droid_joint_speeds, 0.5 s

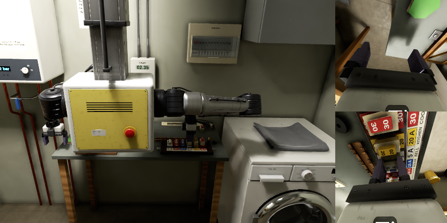R joints 65 79 -92 131 -111 73 -33, 332 -362 66, 0 0 -100, -100 4 0, 29. L joints 100 -16 133 128 -71 -53 -114, 326 395 54, 0 0 -100, 0 -100 0, 94. Torso joints 409. Base. Camera -829 -147 698, 93 -7 -37, -6 -100 2

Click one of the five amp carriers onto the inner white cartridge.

[0.00, 0.00, 0.00, 0.01, 0.00, 0.00, 0.01, 0.53, -0.01, 0.00, 0.00, 0.00, 0.01, 0.00, -0.01, 0.00, 0.002, 0.000, 0.000, 0.000]
